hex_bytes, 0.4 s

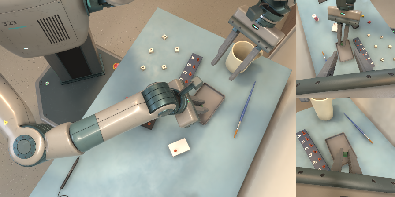R 170 842 281, 56 80 20, 33 0 -94, 17. L 217 717 355, -38 85 -37, -70 0 72, 56. Camera 895, 0 94 34, 100 0 0

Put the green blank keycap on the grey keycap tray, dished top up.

7787EC8F5800800800FF37EF80A7E67F48057FC905
